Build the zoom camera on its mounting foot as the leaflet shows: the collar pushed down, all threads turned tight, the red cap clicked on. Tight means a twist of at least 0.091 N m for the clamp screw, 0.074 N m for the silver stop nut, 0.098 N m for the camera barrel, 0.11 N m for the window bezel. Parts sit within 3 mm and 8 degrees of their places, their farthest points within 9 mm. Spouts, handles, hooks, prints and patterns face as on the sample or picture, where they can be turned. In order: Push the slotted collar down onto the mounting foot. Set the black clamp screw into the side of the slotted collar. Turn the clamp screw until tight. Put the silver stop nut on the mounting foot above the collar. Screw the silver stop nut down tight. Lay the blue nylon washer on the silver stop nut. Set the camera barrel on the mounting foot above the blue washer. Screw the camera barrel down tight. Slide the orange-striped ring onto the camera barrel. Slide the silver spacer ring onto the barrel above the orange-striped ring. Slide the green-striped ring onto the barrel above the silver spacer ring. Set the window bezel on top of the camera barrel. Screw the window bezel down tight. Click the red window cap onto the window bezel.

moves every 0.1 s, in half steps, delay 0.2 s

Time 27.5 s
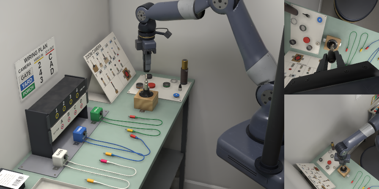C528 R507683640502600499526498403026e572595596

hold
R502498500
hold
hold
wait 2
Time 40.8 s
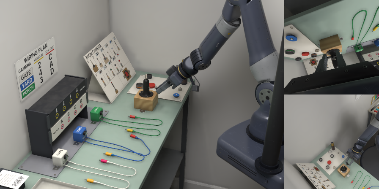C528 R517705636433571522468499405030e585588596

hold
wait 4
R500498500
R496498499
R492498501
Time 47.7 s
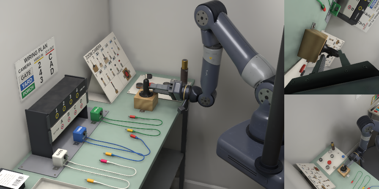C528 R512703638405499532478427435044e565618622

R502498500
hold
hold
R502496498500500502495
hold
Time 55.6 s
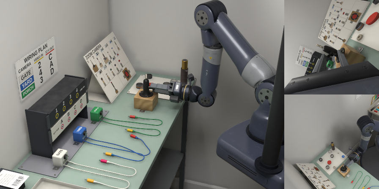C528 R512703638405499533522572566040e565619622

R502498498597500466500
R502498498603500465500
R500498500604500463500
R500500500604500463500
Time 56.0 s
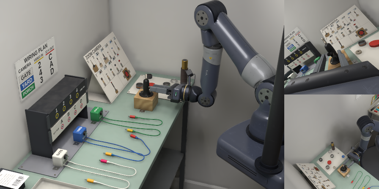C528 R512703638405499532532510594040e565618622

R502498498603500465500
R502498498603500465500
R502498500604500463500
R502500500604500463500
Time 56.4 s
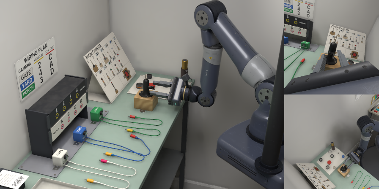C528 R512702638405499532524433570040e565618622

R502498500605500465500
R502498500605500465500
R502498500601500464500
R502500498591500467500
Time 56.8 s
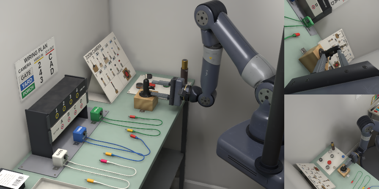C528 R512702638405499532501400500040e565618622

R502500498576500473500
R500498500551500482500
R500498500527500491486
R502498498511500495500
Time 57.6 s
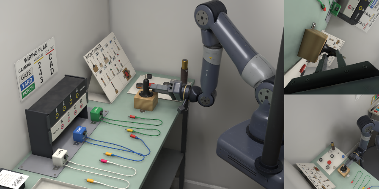C528 R512703638405500532478427435030e565618622

R502498498432500524500
R502498498413500531500
R502498498403500534500
R502498498397500535500
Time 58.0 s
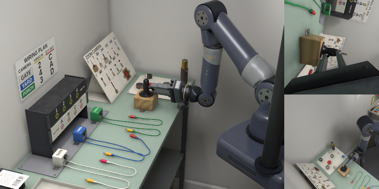C528 R512703638405499532491405471030e565619622

R502498498397500535500
R502498498397500535500
R502498498397500535500
R502498498399500536500
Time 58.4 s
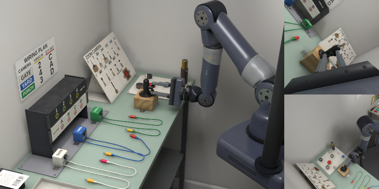C528 R512703638405500532516413547030e565618622

R502498498399500536500
R502498498399498536500
R502498498399498536500
R502498498396500537500
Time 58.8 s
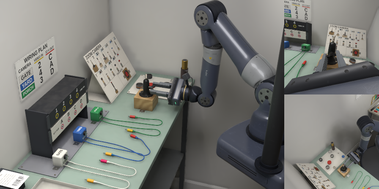C528 R512703638405500532532487594030e565618622

R502498498399500536500
R502498498409498531500
R502498498426498527500
R502498498449500518500
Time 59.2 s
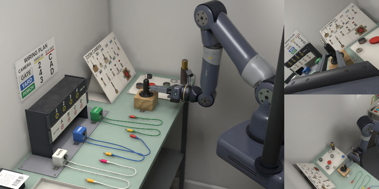C528 R512703638405500532526558577030e565618622

R502498498472500511510
R502498498489500507500
hold
R502498498500500500500
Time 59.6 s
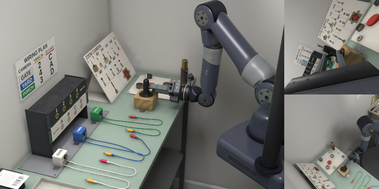C528 R512703638405499532521574564040e565619622

R502498500504500497500
R502498500532500488500
R502498500563500478500
R502498500586500471500
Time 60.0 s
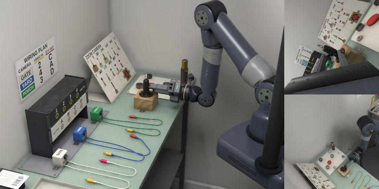C528 R512703638405500532526560575040e565618622

R500498500597500466500
R500500498601500464500
R502498498603500465500
R502498500601500464500
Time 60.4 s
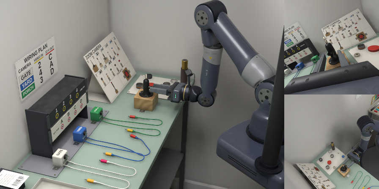C528 R512703638405500533532487594040e565618622

R502498500601500464500
R502498500603500465500
R502500500603500465500
R500500498603500465500
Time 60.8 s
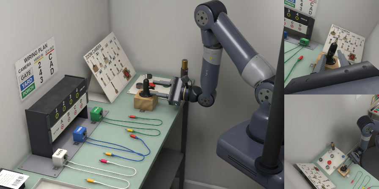C528 R512702638405499533522425562040e565618622

R502498498604500463500
R502498500604500463500
R502498500599500464500
R502498500589500469500
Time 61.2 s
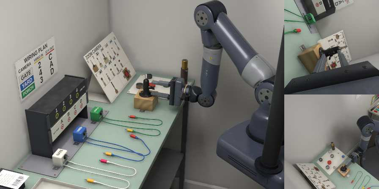C528 R512702638405499532497401489040e565618622

R502498498574500475500
R500500498551500482500
R500500498530500490486
R502498500
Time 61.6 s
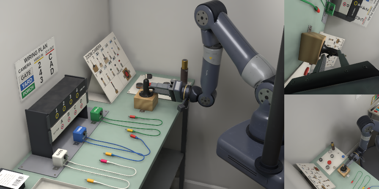C528 R512703638405500532480423439040e565618622

hold
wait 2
R502496498500500500495
hold
hold
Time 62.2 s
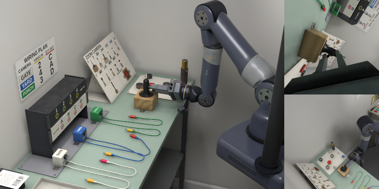C528 R512703638405500532478427435030e565618622

R502496498468500512500
R502496498432500526500
R502496498411500533500
R502496498401500536500
R502496498398500538500
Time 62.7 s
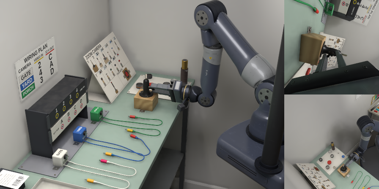C528 R512703638405500532488408464030e565618622

R502498498396500537500
R502498498396500537500
R502498498396500537500
R502498498396500537500
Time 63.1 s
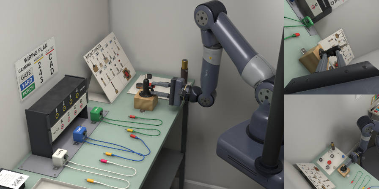C528 R512703638405500532514409539030e565618622

R502498498395498537500
R502498498396498537500
R502498498396500537500
R502498498395500537500
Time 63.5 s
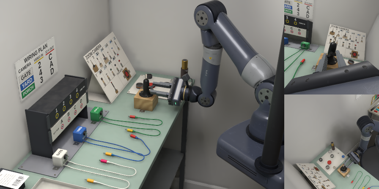C528 R512703638405500532531470590030e565618622

R502498498397500535500
R502498498409498533500
R502498498424498527500
R502498498449500518500
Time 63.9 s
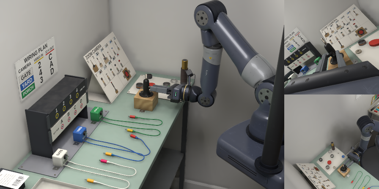C528 R512703638405499532526556578030e565618622

R502498498472500511510
R502498498487500504500
hold
hold
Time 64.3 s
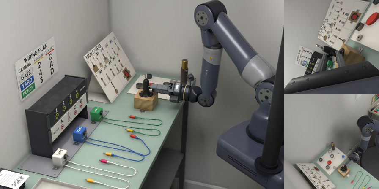C528 R512703638405500532521577561037e565618622

R502498500506500499500
R502498500534500490500
R500498500565500478500
R500498498587500469500
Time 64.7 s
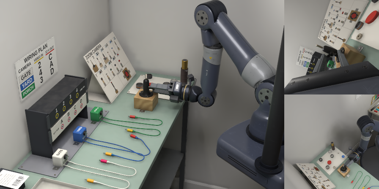C528 R512702638405500533522574564040e565618622

R502498498599500466500
R502500500603500465500
R502500500604500463500
R502498498604500463500
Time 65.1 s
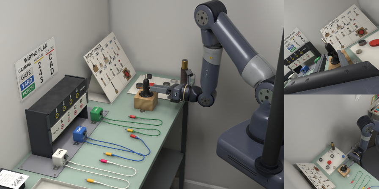C528 R512702638405499532532511594040e565618622

R502498498603500465500
R500498500605500463500
R500498500605500463500
R502498500605500465500
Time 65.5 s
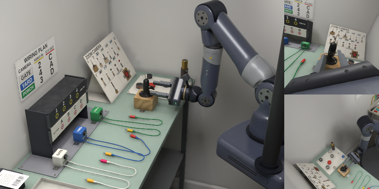C528 R512703638405500532525434571040e565618622

R502500500603500465500
R502500500604500463500
R502498498601500464500
R502498498591500467500
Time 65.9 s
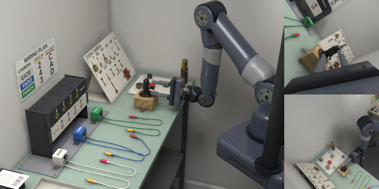C528 R512703638405499532501400500040e565618622

R502498500576500473500
R502498500553500482500
R502500500530500490486
hold
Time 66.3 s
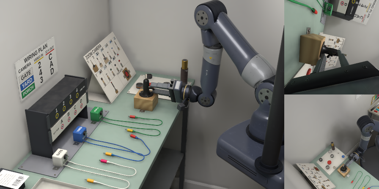C528 R512702638405499532481421441040e565618622

hold
hold
hold
R500498498500500500495
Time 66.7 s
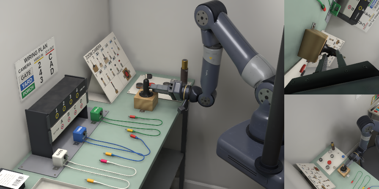C528 R512703638405500532478427435030e565618622

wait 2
R500498498468500512500
R500498498432500524500
R500498498411500531500
R500498498401500536500
R500498498399500536500
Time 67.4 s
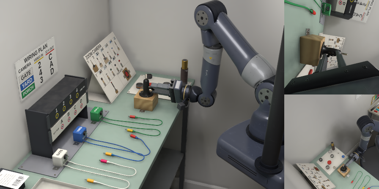C528 R512703638405500532491405472030e565618622

R500498498396500537500
R502498498396500537500
R502498498395498537500
R500498498395498537500
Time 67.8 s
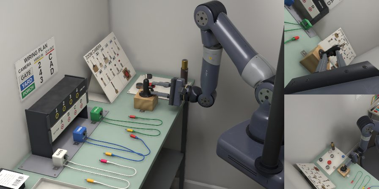C528 R512703638405499533517413546030e565619622

R500498498396500537500
R500498498396500537500
R502498498397498535500
R502498498399498536500
